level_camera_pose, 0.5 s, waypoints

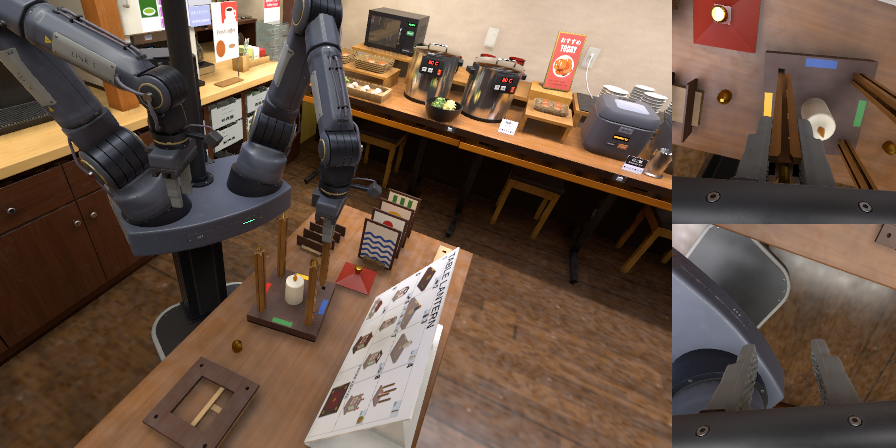R -280 460 650, 1 100 0, -6 0 -100, 42. L 44 549 670, 0 100 0, -27 0 -96, 18. Base. Camera 772, 7 61 79, 99 -11 0
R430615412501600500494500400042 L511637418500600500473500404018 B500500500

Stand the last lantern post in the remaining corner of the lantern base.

L512639418500600500473500404000
